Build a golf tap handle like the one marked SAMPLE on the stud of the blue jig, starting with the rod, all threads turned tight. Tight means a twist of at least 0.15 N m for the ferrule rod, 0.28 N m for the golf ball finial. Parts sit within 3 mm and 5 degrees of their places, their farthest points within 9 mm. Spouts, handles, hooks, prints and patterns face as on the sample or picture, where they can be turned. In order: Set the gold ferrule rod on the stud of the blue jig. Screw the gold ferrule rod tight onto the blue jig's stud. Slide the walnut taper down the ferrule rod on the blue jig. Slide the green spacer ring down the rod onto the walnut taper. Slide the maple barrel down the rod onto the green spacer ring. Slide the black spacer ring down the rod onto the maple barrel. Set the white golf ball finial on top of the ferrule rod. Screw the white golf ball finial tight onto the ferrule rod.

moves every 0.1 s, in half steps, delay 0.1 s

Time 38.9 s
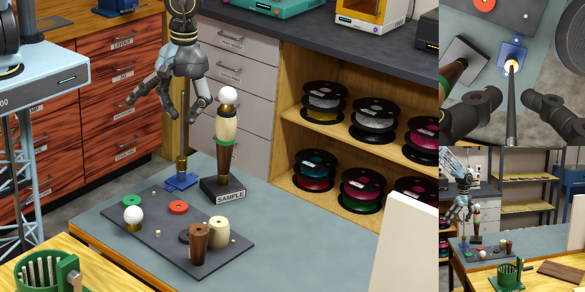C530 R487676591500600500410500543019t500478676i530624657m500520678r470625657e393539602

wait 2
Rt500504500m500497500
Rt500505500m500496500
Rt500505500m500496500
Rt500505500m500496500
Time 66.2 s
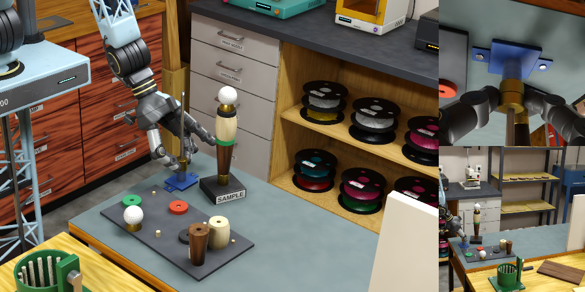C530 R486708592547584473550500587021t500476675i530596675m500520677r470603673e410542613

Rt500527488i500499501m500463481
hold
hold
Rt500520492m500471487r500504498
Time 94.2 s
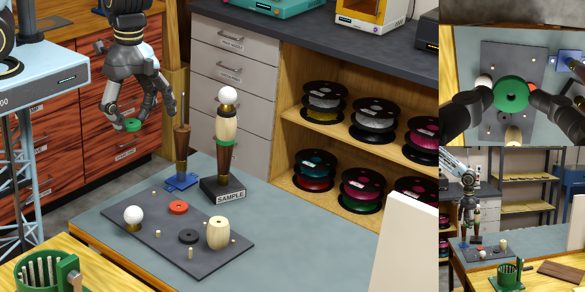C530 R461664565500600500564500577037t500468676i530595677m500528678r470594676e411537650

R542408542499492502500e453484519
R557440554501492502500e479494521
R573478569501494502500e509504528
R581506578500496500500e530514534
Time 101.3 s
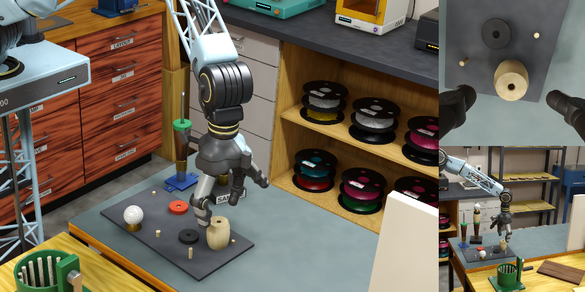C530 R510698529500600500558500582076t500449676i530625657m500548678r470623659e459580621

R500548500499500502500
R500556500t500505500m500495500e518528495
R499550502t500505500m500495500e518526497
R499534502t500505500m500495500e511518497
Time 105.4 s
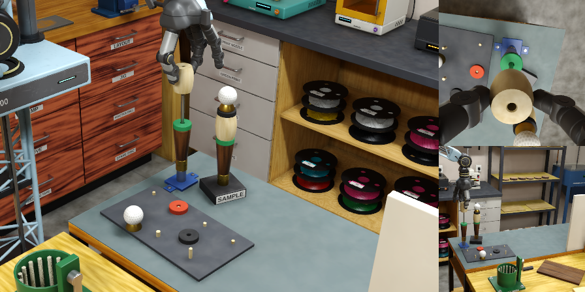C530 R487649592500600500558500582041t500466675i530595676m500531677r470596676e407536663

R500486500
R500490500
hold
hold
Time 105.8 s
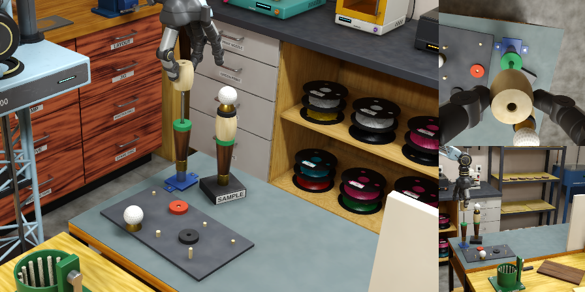C530 R487647592500600500558500582041t500466675i530595676m500531677r470596676e406536663

hold
R500506500
R500514500
R500518500
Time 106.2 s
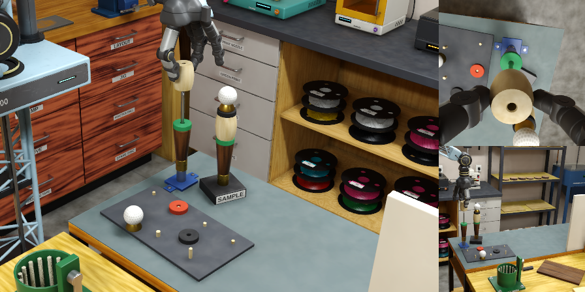C530 R487648592500600500558500582041t500466675i530595676m500531677r470596676e406536663

R499520498
R499526498
R498534499
R500550500e529514507
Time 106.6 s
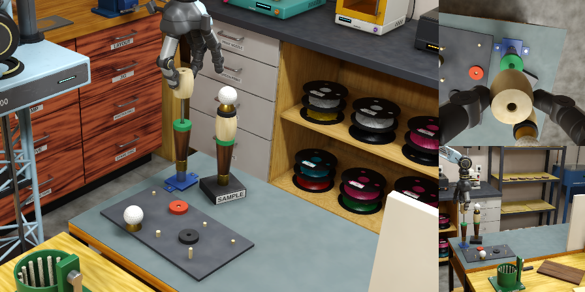C530 R487653592500600500558500581041t500466675i530595676m500531677r470596676e408537663

R498564499e538520507
R501568498e538520505
R498556499e531516501
R498538499
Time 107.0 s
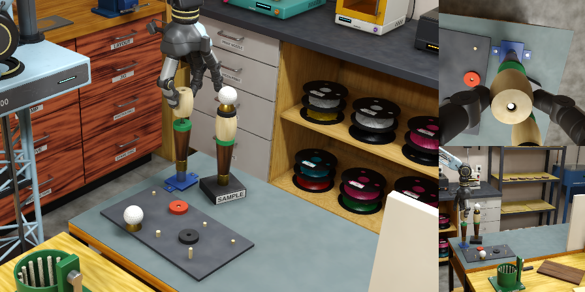C530 R487665592500600500558500582041t500466675i530595676m500530677r470596676e415540664

R498526499
R500512500
hold
hold
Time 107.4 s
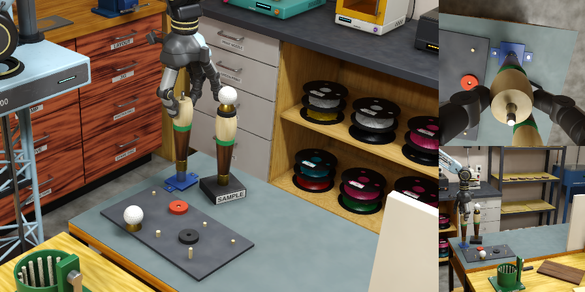C530 R487670592500600500558500582041t500466675i530595676m500530677r470596676e418542664

hold
R500500500t500506499m500492498
Rt500499500m500499500
Rm500501500
R500498500
R500484500t500499500m500501500
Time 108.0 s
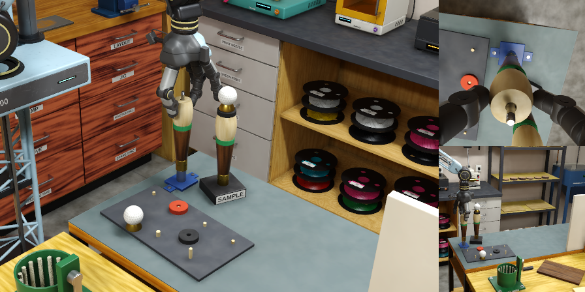C530 R487670592500600500558500582044t500464676i530595676m500532678r470596676e418542664

R498464499m500501500
R492436493t500495500i500502499m500505500r500502499e461482497
R483416487t500493500i500515492m500508500r500515492e450476492
R465414465t500494500i500520489r500520489e443472481
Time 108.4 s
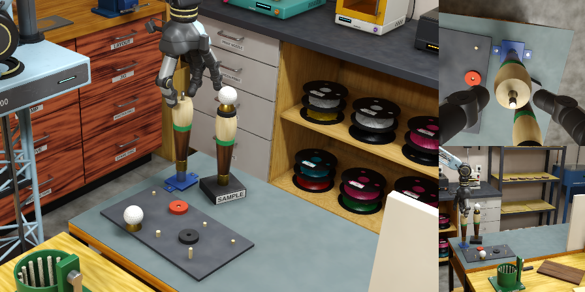C530 R486661591500600500558500582049t500462676i530596676m500535678r470596675e414540663

R446428442500504500500i500520488r500520488e448474470
R438460413502508501500i500515489r500515489e477488466
R441492397501514502500i500510492e515502465
R460524394499516502500i500507494r500505495e553518468
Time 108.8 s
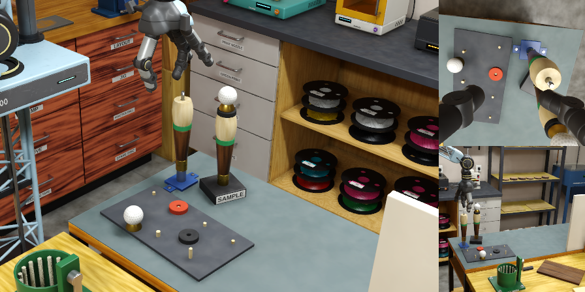C530 R476648578501600500561499580059t500458676i530619662m500540678r470619662e404535658

R479544402499518502500r500505496e576530468
R495560409500520500500e592544464
R511574412498522499500r500503497
R524584417498522499500i500501499r500504496
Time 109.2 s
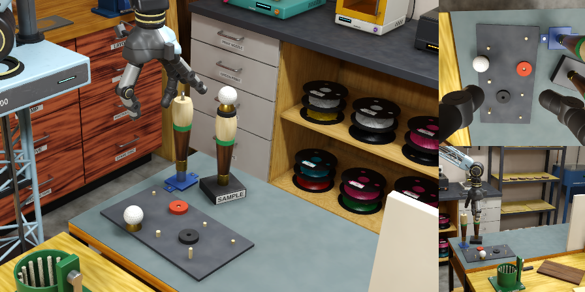C530 R472658558500600501571499571059t500458676i530624658m500540678r470622660e418540651

R537592423498524499500r500504496
R547600431498524499500r500505496e603578449
R555606439498522499500e598584452
R558608450498518499500r500504496e586584454
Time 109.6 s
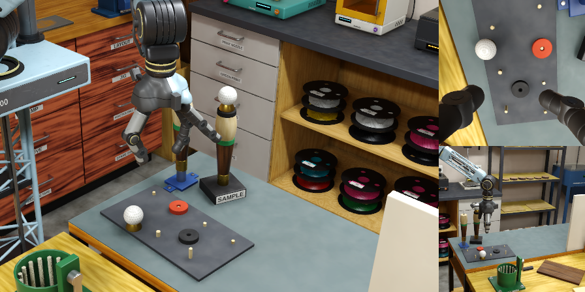C530 R479677543499600501581500558059t500458676i530624657m500540678r470622659e438554640

R560610457499516498500r500501499e576582455
R556608466499510498500e564578458
R550604477e552570465
R537588486e538556476
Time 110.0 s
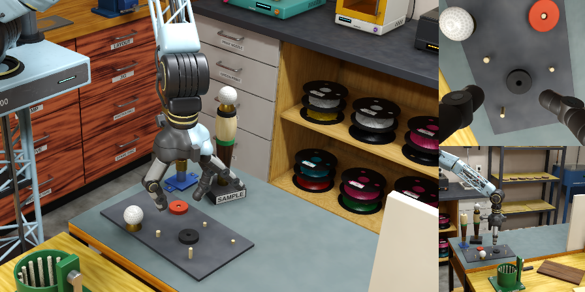C530 R490699534499600501587501550059t500458676i530624657m500540678r470625657e455572629

R521564494497500497500e525538485
R509538498
R504516501
hold
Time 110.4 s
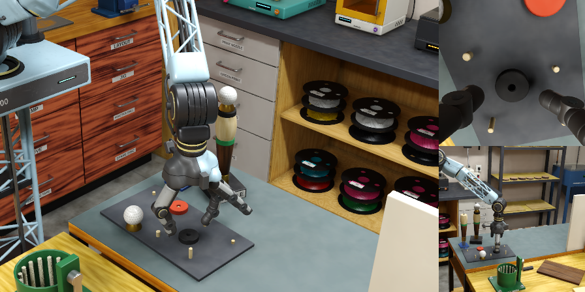C530 R494711533499600500587500550059t500458676i530624657m500540678r470624657e461581625

hold
hold
R499502502
R499506502t500503500i500498502m500495500r500498501
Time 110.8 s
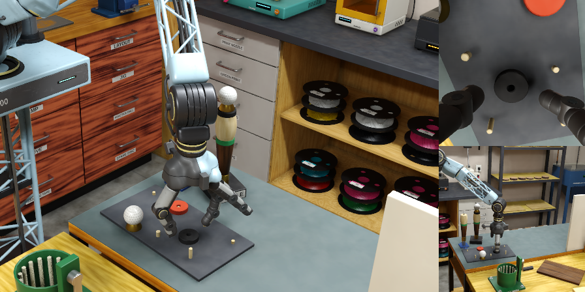C530 R494711533500600500587500550059t500458676i530624657m500540678r470624657e461581625

R501510502t500501500i500501500m500498500r500500499
R502512501t500504500i500499501m500494500r500499501
R500512500t500501500i500501499m500501500r500502499
R498512499
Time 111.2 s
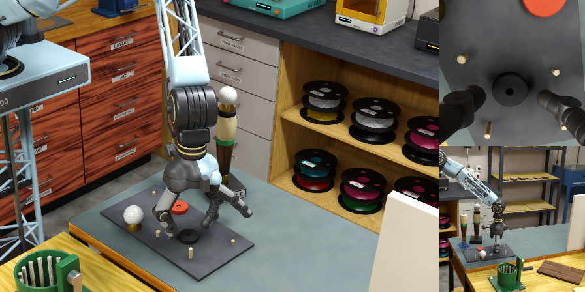C530 R495713533500600500587500550053t500460676i530624658m500536678r470624657e461582625

R500512500t500499500i500503497
R500512500
R500512500
R500510500
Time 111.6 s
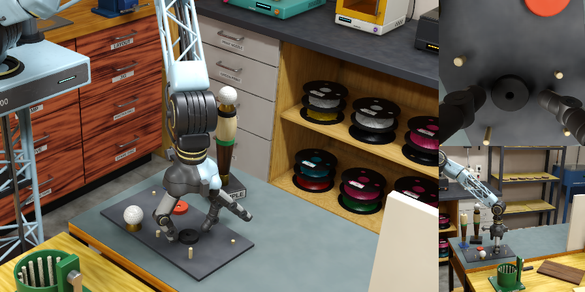C530 R494716533500600500587500550056t500460676i530623659m500538678r470625657e462583624

R500508500
R500500500
Rm500500501
hold
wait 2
